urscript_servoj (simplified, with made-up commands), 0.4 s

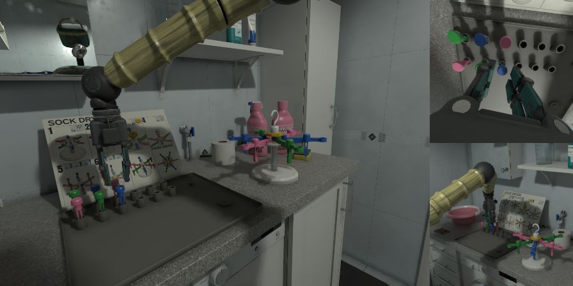R joints 110 4 46 68 129 63 61, 897 56 118, 1 0 -100, -28 -96 0, 32. Torso joints 753. Base. Camera 326 224 307, 71 -67 -22, -69 -72 -5
servoj([1.9278, 0.0751, 0.7965, 1.1818, 2.2523, 1.0909, 1.0707])
rq_move(182)
set_torso([0.753])
set_base([0.000, 0.000, 0.0000])

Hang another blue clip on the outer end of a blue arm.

servoj([1.9095, 0.0723, 0.7912, 1.1780, 2.2431, 1.0753, 1.0733])
set_base([0.000, 0.000, -0.0002])
